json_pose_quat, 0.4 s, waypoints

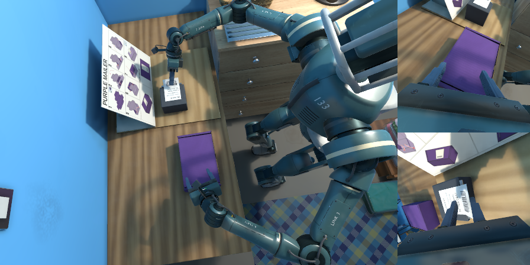R 586 -309 887, 26 45 -86, 0 -89 -46, 29. L 524 167 902, 20 -74 -64, -97 -25 -1, 80. Base. Camera 497 329 1822, 0 -35 -94, -99 14 -5
{"right": {"position": [0.586, -0.309, 0.887], "rotation": [0.236, -0.963, 0.032, -0.126], "gripper": 0.029}, "left": {"position": [0.524, 0.167, 0.902], "rotation": [0.256, 0.717, -0.554, 0.336], "gripper": 0.080}, "base": [0.000, 0.000, 0.000]}

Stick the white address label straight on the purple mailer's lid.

{"right": {"position": [0.586, -0.301, 0.898], "gripper": 0.011}}
